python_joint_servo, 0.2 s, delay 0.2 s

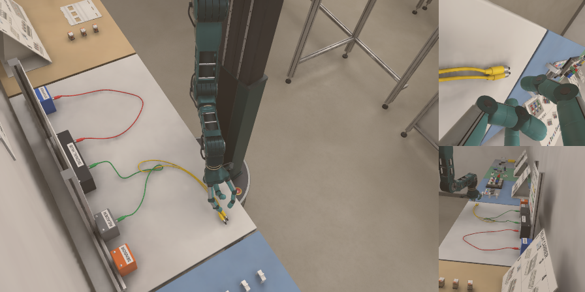R joints -57 3 98 2 -91 -15, 291 389 915, 23 73 -65, 19 62 76, 32, tips 0 29 107, 19 11 153, -19 11 153. Torso joints 811. Base. Camera 801 755 2256, -42 -35 -84, -75 65 10
arm.servo_j([-0.995, 0.047, 1.703, 0.043, -1.586, -0.264])
arm.gripper.move(0.032)
arm.move_thumb(0.000, 0.029, 0.107)
arm.move_index(0.019, 0.011, 0.153)
arm.move_middle(-0.019, 0.011, 0.153)
torso.move(0.811)
base.move(0.000, 0.000, 0.000)

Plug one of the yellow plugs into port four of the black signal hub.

arm.servo_j([-0.994, 0.051, 1.632, 0.049, -1.517, -0.284])
arm.move_middle(-0.020, 0.011, 0.153)
